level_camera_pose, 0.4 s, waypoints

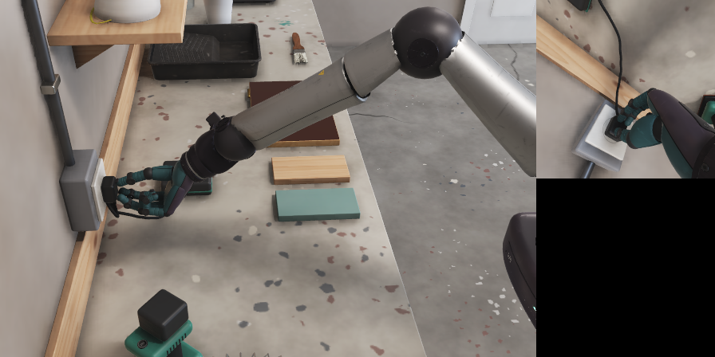R -258 685 857, -100 1 -5, 1 100 1, 10, tips 18 35 125, 23 59 125, 6 61 126, -10 40 66, -22 39 60. Camera 875, 0 61 79, 100 -1 0
R436671464400501495501600501010t500500500i500500500m500500500r500500500l500500500

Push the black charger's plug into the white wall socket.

R446669465400508495508600501036t498484499i500516500m500514499
